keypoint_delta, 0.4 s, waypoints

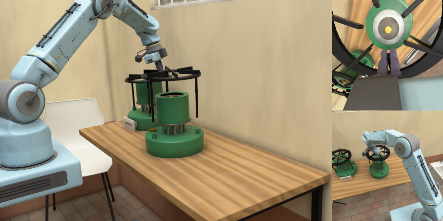R -32 211 1495, 25 97 -8, -34 1 -94, 6. Base. Camera 533, -2 24 97, 100 7 0

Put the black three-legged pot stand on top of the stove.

R499526500500500494503500504 B500500500
